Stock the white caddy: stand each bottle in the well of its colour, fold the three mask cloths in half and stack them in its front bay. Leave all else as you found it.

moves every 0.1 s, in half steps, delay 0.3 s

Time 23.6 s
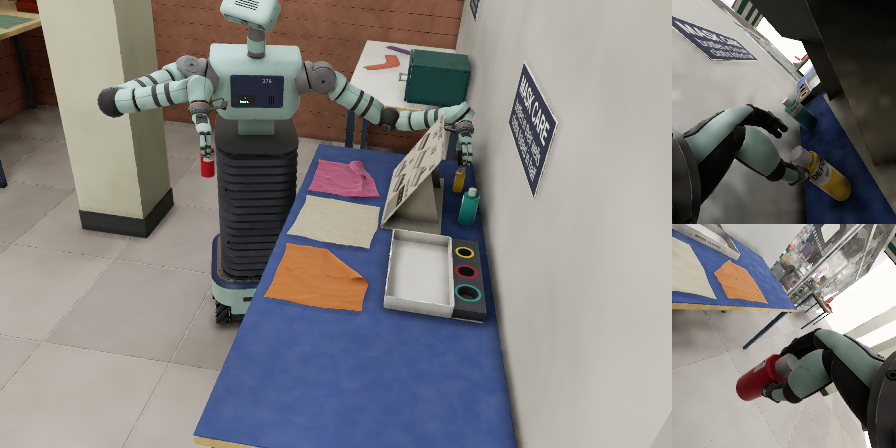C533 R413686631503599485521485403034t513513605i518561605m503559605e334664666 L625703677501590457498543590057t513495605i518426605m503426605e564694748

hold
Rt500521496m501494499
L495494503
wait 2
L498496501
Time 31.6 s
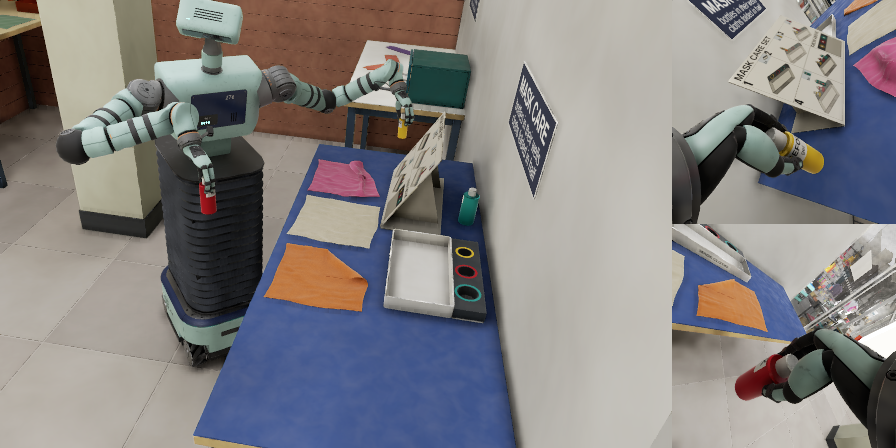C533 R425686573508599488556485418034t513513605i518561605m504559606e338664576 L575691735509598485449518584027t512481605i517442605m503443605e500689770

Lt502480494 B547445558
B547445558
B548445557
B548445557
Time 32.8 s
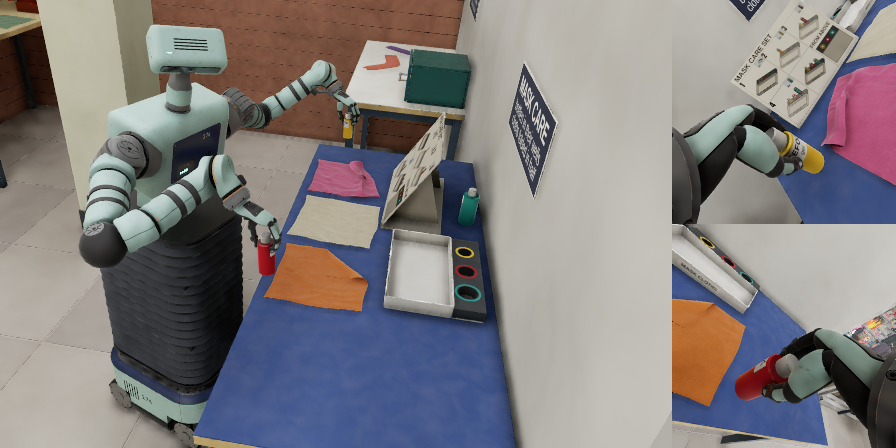C533 R473686509513599494589485457034t513513605i518561605m504559606e397664469 L523691725516598492414518547027t512481604i517442605m503443605e440689718

B533460541
Lt503481495 B531463538
B528466535
B525469532
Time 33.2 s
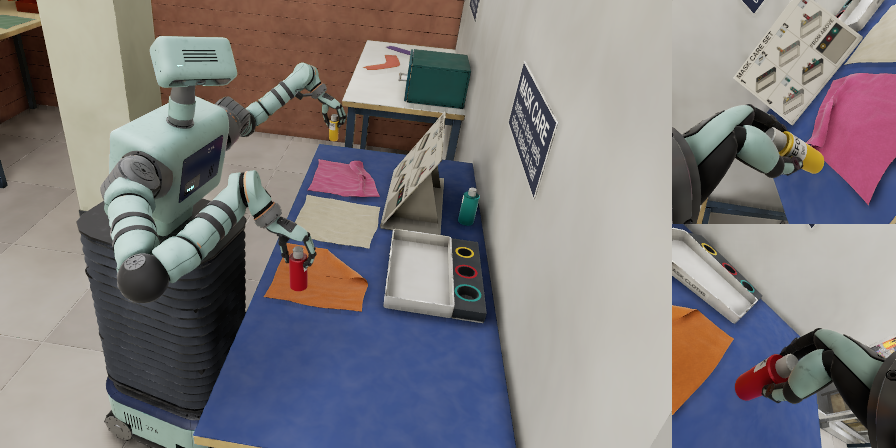C533 R493686497514599496594485471034t513513605i518561605m504559606e423664446 L510691717517598494408518534027t512481604i517442605m503443605e429689698

B522473528
B519476524
B516480520
B513484516
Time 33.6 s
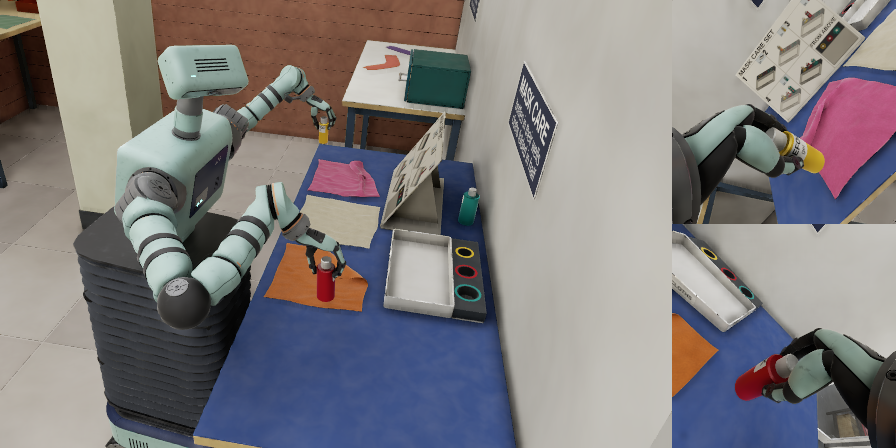C533 R508686490514599497597485481034t513513605i518561605m504559606e445664431 L501691711517598496404517523027t513481604i517442605m503443605e423689683

B510488512
B507492508
B503496504
hold
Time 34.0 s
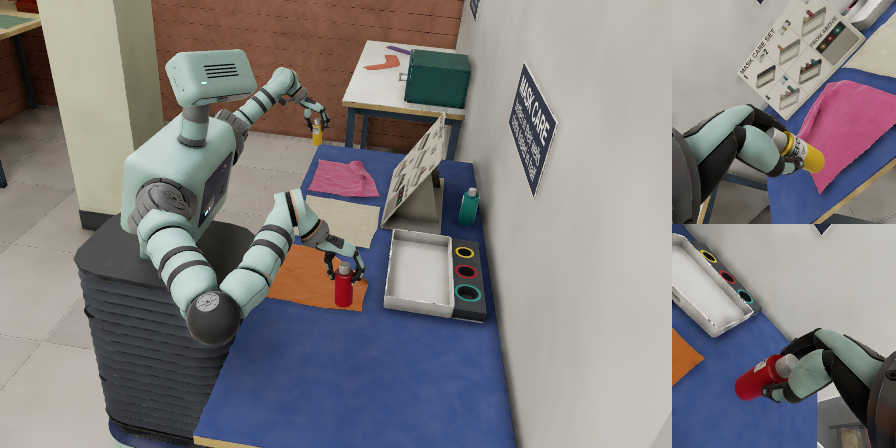C533 R518686486515599498598485487034t513513605i518561605m504559606e458664423 L496691706517598497403518517027t513481604i517442605m503443605e420689673

hold
hold
hold
hold
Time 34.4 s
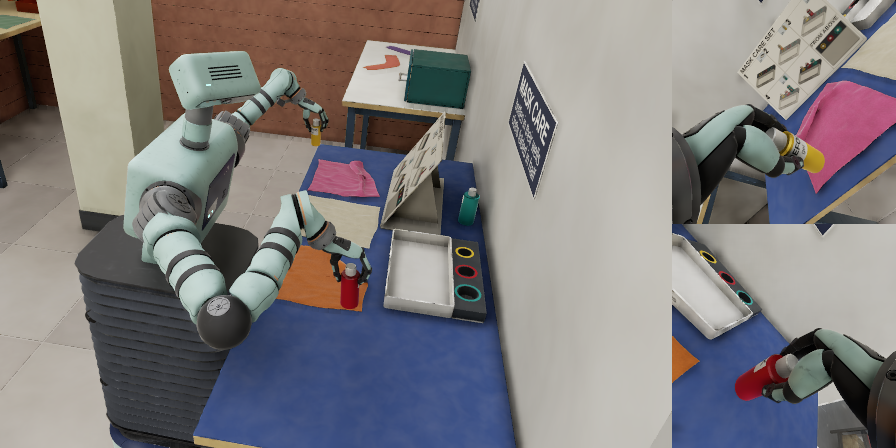C533 R520686485515599498598485489034t513513605i518561605m504559606e462664422 L495692705517598497403517516027t513481604i517442605m503443605e419689671

hold
hold
L497496497
L503496488
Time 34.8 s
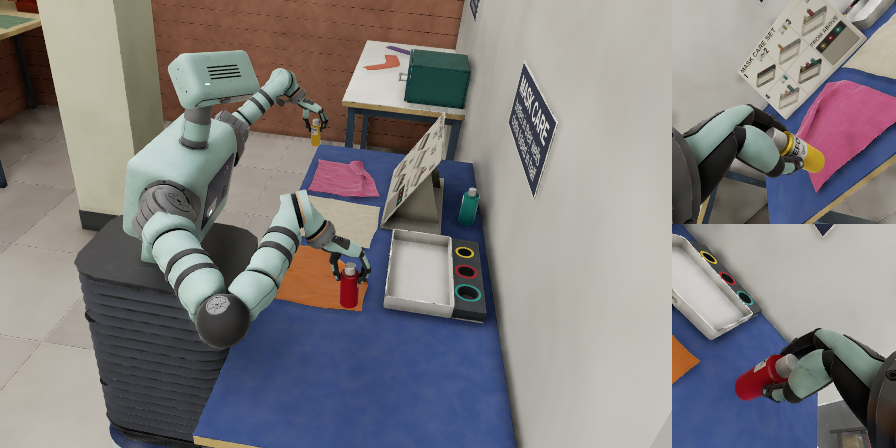C533 R520686485515599498598485489034t513513605i518561605m504559606e461664422 L495692705517598497403517516027t513481604i517442605m503443605e420689671

L508496475
L517496455t501480495
L525496434
Rt500520496i499487497m501493497 L531496419
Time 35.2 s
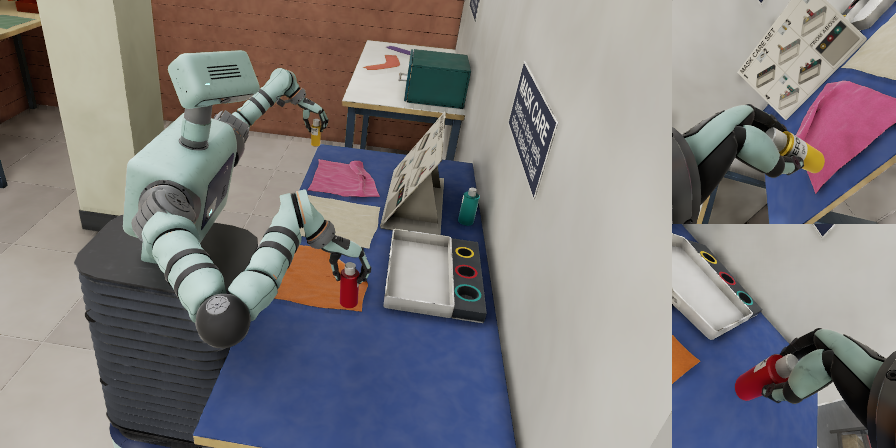C533 R520686486515599498598485489034t513513605i518561605m504559606e461664422 L496692704517598497403517516027t513481604i517442605m503443605e419689671

L536496408e506518491
L537498404e514518493
L539498404e515512497
L539498404e520506501
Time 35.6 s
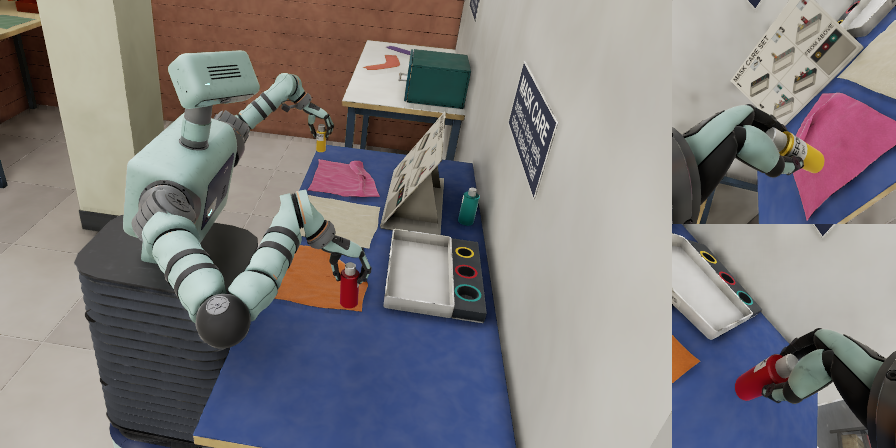C533 R520686485515599498598485489034t513513605i518561605m504559606e461664422 L502692691517599498403517516027t513481605i517442605m503443605e418692669

L539496402e526502504
L537496402e533498508
L539496404e539494511
L539496404e547490511
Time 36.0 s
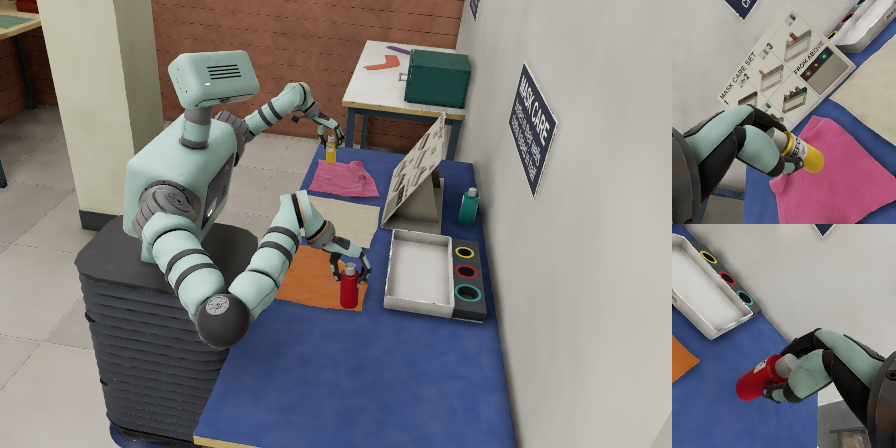C533 R520686485515599498598485489034t512513605i518561605m504559605e461664422 L510692670517599498403517516027t513481605i517442605m503443605e422694668

L539496404
L539496404499500498500
L539496404e572478508
L537496404e581474504
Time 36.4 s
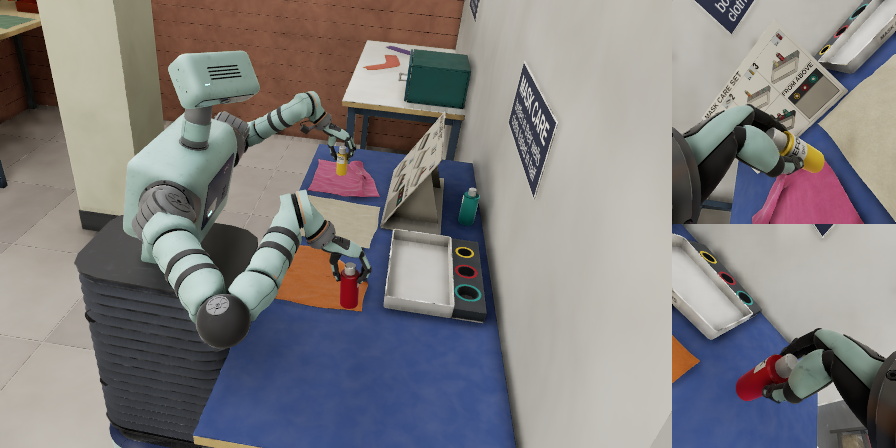C533 R520686485515599498598485489034t512513605i518561605m504559605e461664422 L519692649517599498403517516027t513481605i517442605m503443605e430693670

L539496404e588466502
L539496404e594464495
L539496404e600468484
Rt502521496m500493498 L540496407e603480470
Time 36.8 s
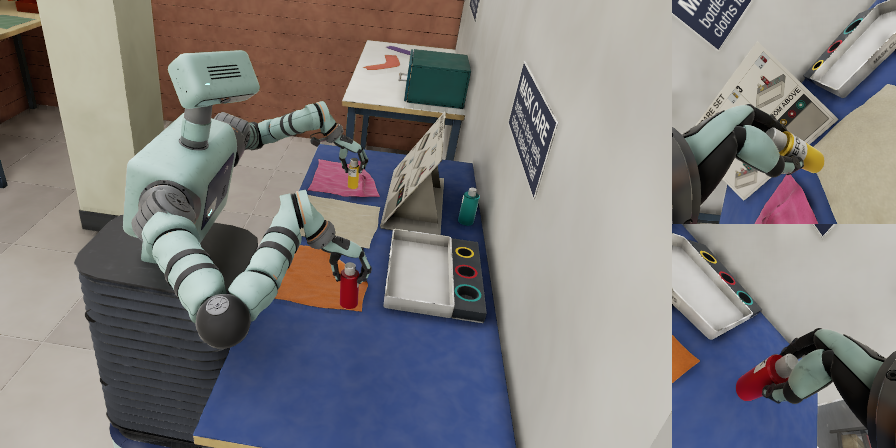C533 R520686485515599498598485489034t512513605i518561605m504559605e461664422 L528693628518598498403518515027t513481605i517442605m503443605e445687673

L542496409e603498454
L550496417
L560498426
L574500437498502500500
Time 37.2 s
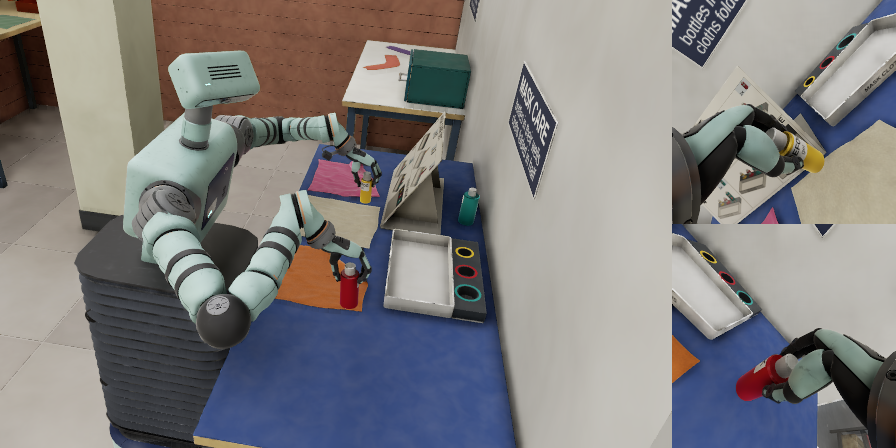C533 R520686485515599498598485489034t513513605i518561605m504559605e461664422 L537693607518598498403518515027t513481605i517442605m503443605e467680669

L584502448
L588502455499502498500t500480495m501505499
L592502458
L593502460500502498500
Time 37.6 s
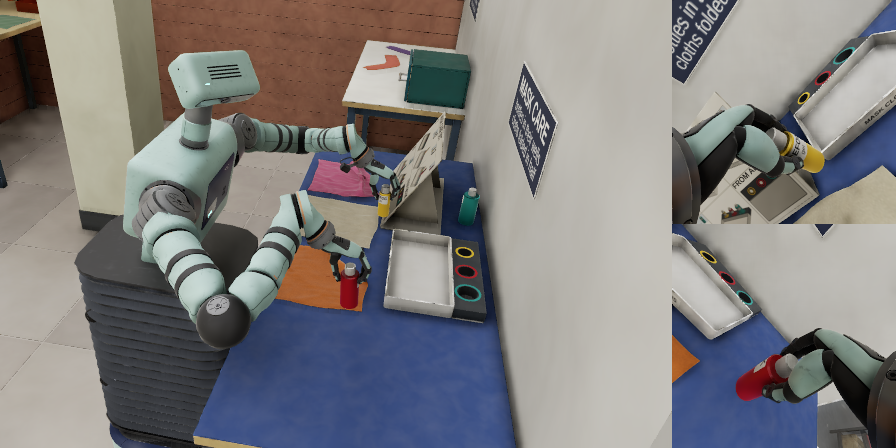C533 R520686485515599498598485489034t513513605i518561605m504559605e461663422 L551694591517598497403517516027t513481605i517442605m503443605e486683656

L593502460500502498500
L594502458500502498500
L591504460500502498500
L589510463
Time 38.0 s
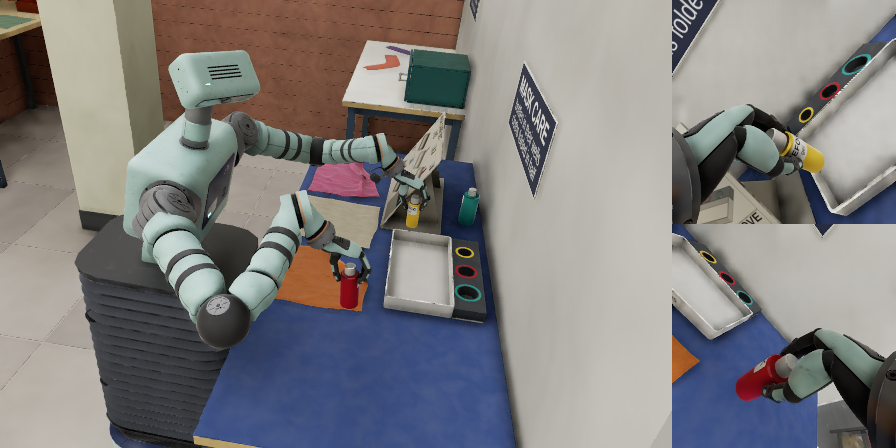C533 R520686485515599498598485489034t513513605i518561605m504559605e461663422 L571695581517598497403517517027t511481605i517442605m504442605e498684641

L586516466499502496500t503481495m500506498
L576522474
L561528483500500498500
L543524491
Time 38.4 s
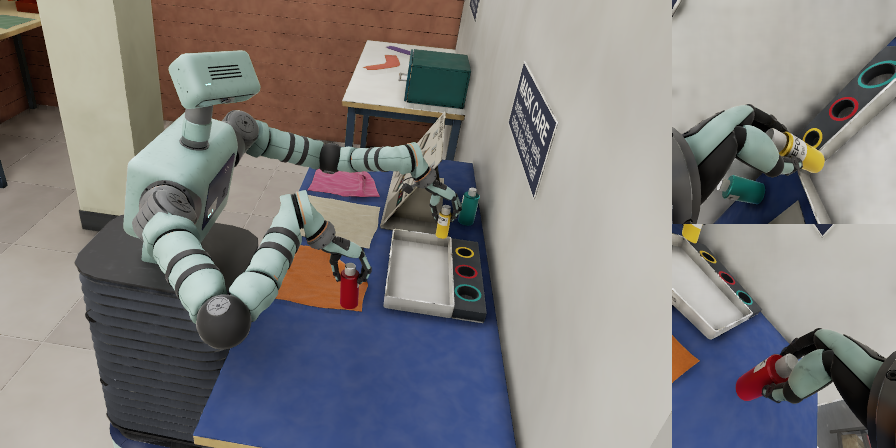C533 R520686485515599498598485489034t513513605i518561605m504559605e461663422 L592697572517599497403517519027t511481605i517442605m504442606e508681624

L524516495
L510506500
hold
hold
